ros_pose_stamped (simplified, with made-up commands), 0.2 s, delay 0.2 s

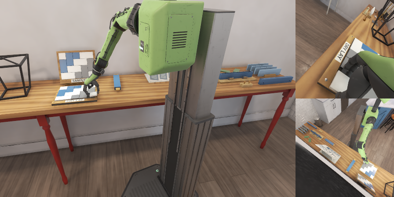R 270 -539 40, -11 7 -99, 97 -20 -12, 45, tips 15 17 124, 24 77 125, 6 77 125, -10 43 56. Base. Camera 394 576 628, -38 -77 -51, -90 43 2
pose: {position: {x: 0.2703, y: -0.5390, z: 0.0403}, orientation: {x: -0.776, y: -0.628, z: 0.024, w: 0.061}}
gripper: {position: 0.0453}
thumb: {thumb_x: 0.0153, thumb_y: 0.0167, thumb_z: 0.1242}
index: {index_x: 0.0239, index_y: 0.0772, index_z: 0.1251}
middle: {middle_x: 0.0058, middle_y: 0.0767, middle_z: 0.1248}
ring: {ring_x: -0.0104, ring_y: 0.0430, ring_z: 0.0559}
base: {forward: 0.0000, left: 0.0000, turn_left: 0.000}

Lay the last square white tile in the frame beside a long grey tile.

pose: {position: {x: 0.2676, y: -0.5417, z: 0.0308}, orientation: {x: -0.777, y: -0.629, z: 0.013, w: 0.025}}
gripper: {position: 0.0304}
thumb: {thumb_x: 0.0153, thumb_y: 0.0317, thumb_z: 0.1222}
index: {index_x: 0.0234, index_y: 0.0702, index_z: 0.1241}
middle: {middle_x: 0.0055, middle_y: 0.0701, middle_z: 0.1231}
ring: {ring_x: -0.0104, ring_y: 0.0421, ring_z: 0.0564}
base: {forward: 0.0000, left: 0.0000, turn_left: -0.001}
